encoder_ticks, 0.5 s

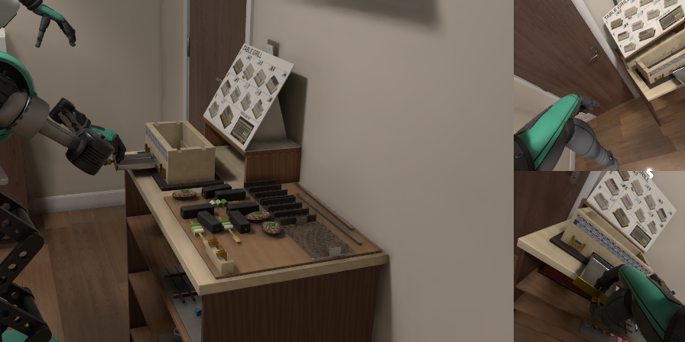R joints 57 -2 -84 93 3 -106 94, 422 132 870, 19 -4 -98, 96 -22 19, 23, tips 16 29 124, 24 67 125, 7 67 125, -10 42 56, -22 41 51. L joints 78 110 -45 108 104 -78 3, 364 498 1188, 0 0 -100, -100 0 0, 96, tips 15 12 123, 21 -106 124, 4 -106 125, -13 -107 122, -28 -104 102. Torso joints 274. Base. Camera -166 -1660 1525, 51 79 -34, 85 -52 5
2693,2021,1088,3112,2082,845,3113,23,16,29,124,24,67,125,7,67,125,-10,42,56,-22,41,51,2938,3303,1535,3276,3228,1156,2085,96,15,12,123,21,-106,124,4,-106,125,-13,-107,122,-28,-104,102,274,0,0,2048

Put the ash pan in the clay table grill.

2710,2025,1077,3106,2102,854,3126,8,17,46,119,22,59,122,6,59,122,-11,42,56,-21,41,51,2938,3303,1535,3276,3228,1156,2085,96,15,12,123,21,-106,124,4,-106,125,-13,-107,122,-28,-104,102,273,0,0,2048
